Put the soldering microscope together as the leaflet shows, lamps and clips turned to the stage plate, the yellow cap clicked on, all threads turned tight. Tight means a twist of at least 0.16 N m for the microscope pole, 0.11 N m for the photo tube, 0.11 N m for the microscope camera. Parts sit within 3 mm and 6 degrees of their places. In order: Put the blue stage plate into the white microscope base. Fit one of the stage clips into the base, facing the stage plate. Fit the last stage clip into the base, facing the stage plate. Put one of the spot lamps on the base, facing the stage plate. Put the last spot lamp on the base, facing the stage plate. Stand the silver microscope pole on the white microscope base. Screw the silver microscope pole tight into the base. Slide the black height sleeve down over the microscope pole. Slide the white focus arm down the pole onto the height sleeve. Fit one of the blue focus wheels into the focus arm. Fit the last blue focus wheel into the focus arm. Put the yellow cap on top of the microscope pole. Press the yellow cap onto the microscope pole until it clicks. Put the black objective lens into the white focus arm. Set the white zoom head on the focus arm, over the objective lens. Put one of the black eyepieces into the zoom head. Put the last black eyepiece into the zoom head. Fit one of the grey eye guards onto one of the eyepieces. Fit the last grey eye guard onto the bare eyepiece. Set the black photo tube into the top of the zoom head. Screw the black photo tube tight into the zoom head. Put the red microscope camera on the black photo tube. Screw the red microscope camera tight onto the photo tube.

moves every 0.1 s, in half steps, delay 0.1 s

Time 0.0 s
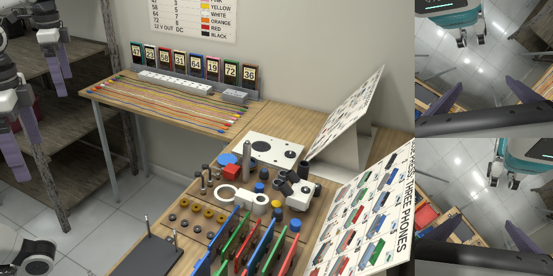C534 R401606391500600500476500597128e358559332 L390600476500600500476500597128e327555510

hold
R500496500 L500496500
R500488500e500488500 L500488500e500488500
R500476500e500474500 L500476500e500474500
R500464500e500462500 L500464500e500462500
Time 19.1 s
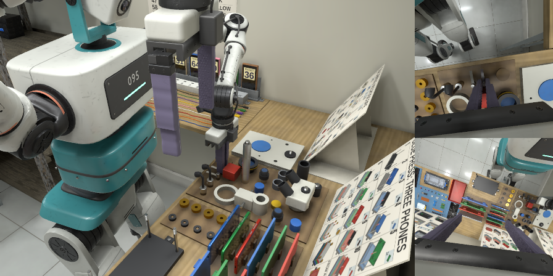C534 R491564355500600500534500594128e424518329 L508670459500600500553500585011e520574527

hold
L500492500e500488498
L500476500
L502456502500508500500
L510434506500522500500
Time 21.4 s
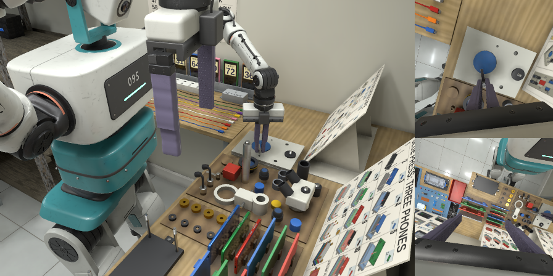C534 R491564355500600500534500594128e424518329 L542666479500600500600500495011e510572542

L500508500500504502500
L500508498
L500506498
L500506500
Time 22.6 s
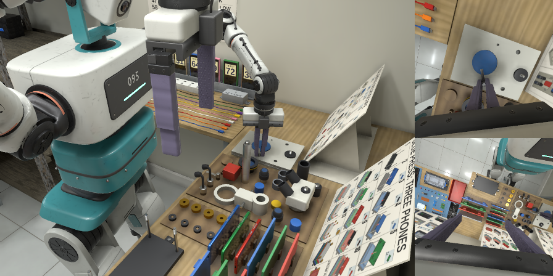C534 R491564355500600500534500594128e424518329 L542670479500600500600500493011e511573540

hold
hold
hold
L500492500
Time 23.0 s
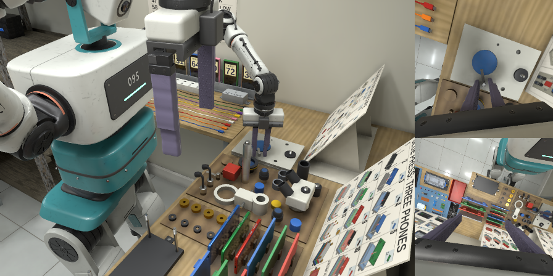C534 R491564355500600500534500594128e424518329 L542670479500600500600500493026e511573540

L500478500500498500500
L492460494500488500500
L474444480500472500500e494474504
L450438465500454500500
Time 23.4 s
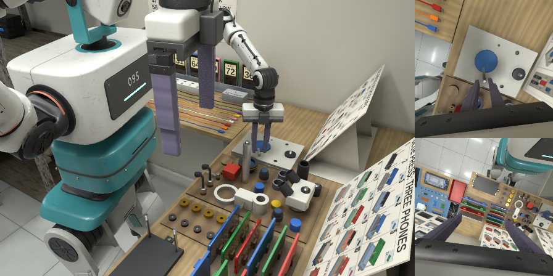C534 R492564355500600500534500594128e424518329 L540662477500600500600500503026e510570542

L425444447500438500500
L409458435500426500500
L403472431500420502500
L403486431500424502500e539478438
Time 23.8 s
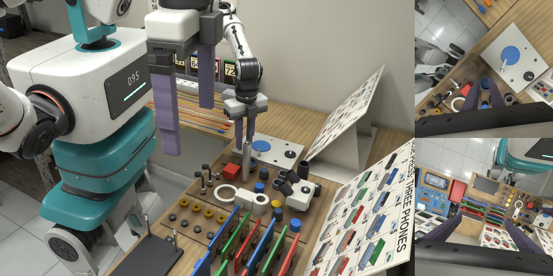C534 R491564355500600500534500594128e424518329 L521652464501600500585499553026e513566536

L409500435500432502500e541478432
L425518447500444502500
L450536465498458502500
L472544480498472502500
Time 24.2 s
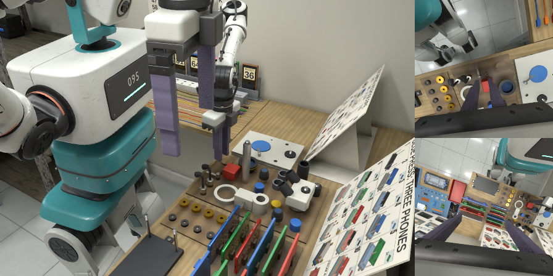C534 R491564354500600500534500594128e424518329 L506655453501600501556499583026e521564522

L488540492
L498526498
hold
L500502500
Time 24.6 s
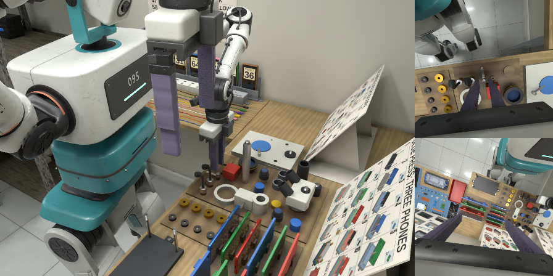C534 R491564355500600500534500594128e424518329 L504661452500600500552500586026e523567520

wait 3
L500500500500498500494
hold
L500500500500500500500
hold
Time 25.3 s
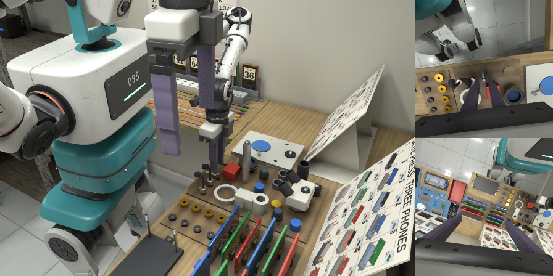C534 R491564355500600500534500594128e424518329 L504661452500600500551500586022e523567520

hold
hold
L500504500
L502514500
L502524498
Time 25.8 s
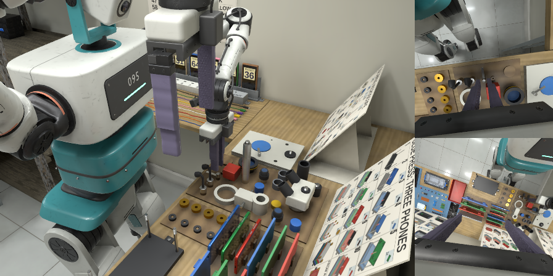C534 R491564355500600500534500594128e424518329 L504663452500600500551500586020e523568520

L500534498500498500500
L500534500
L500526500
L500516500
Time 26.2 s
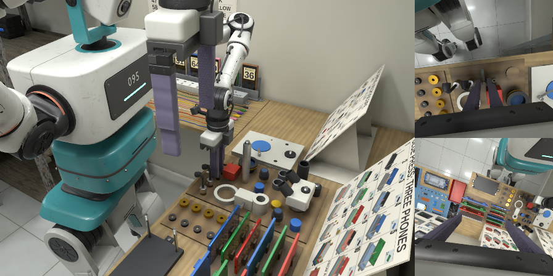C534 R491564355500600500534500594128e424518329 L504669452500600500550500586020e524572518

L500508500
hold
hold
L500500500500500500481
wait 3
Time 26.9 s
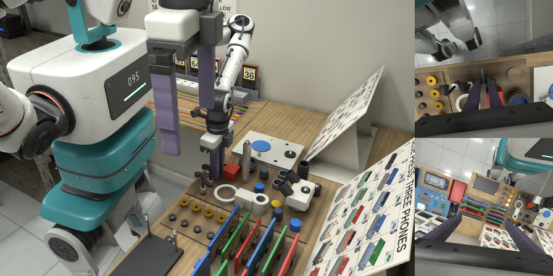C534 R491564355500600500534500594128e424518329 L504670452500600500550500586020e524573518

hold
hold
L500498500
L500484500
L502468500e496476504
